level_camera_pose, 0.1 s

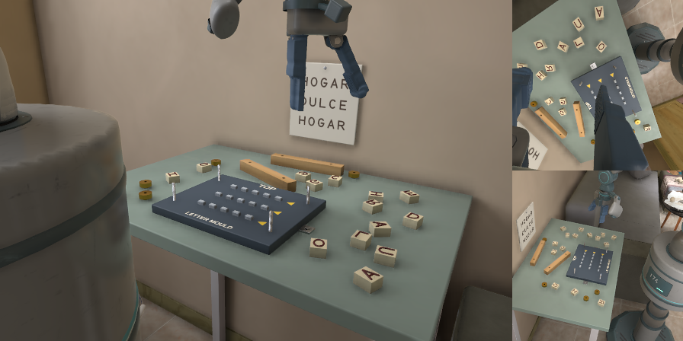R 73 85 590, 0 100 0, -97 0 -22, 90. Base. Camera 311, 1 32 95, 100 -2 0
R518521397500600500403500478090 B500500500

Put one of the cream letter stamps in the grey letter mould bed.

R518528398500600500403500478090
